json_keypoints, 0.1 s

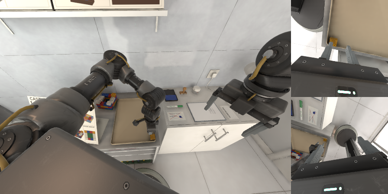R 381 -146 403, 0 0 -100, -51 -86 0, 110. L 389 113 90, 1 0 -100, 88 47 1, 42. Base. Camera 124 30 685, 63 27 -73, 39 -92 0
{"right": {"points": [380.9, -146.4, 523.5, 413.5, -90.2, 403.4, 347.8, -202.4, 403.5]}, "left": {"points": [387.8, 113.3, 209.8, 416.0, 128.3, 90.0, 361.1, 98.7, 89.6]}, "base": [0.0, 0.0, 0.000]}

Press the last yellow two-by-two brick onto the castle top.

{"right": {"points": [381.0, -145.4, 523.7, 413.6, -89.2, 403.7, 347.9, -201.4, 403.8]}, "left": {"points": [377.5, 89.2, 181.7, 405.5, 104.7, 61.9, 351.0, 74.1, 61.5]}}
